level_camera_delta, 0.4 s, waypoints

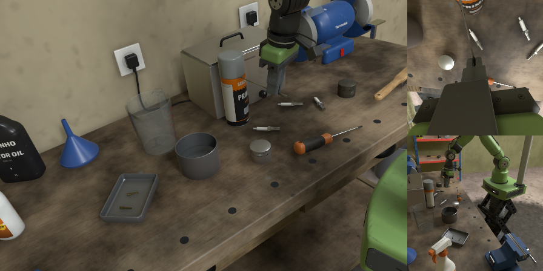R 114 406 748, -15 98 12, 64 1 77, 4. Camera 551, -9 57 82, 99 15 0

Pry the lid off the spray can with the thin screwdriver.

R497506504506502506496
